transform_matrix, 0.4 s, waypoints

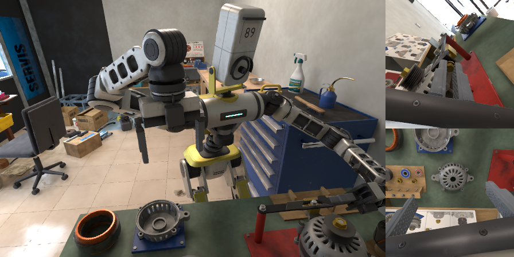R 401 -319 359, 0 0 -100, 0 100 0, 110. L 476 127 122, -22 -98 -2, -46 12 -88, 11. Base. Camera 786 -406 594, -86 30 -42, 34 94 -3
right matrix: -1.000 0.001 0.000 0.401 0.001 1.000 0.001 -0.319 0.000 0.001 -1.000 0.359; gripper: 0.110
left matrix: -0.862 -0.460 -0.215 0.476 0.181 0.119 -0.976 0.127 0.474 -0.880 -0.019 0.122; gripper: 0.011
base: 0.000 0.000 0.000

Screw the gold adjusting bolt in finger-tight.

left matrix: -0.548 -0.808 -0.218 0.476 0.101 0.195 -0.976 0.126 0.830 -0.556 -0.025 0.122; gripper: 0.026
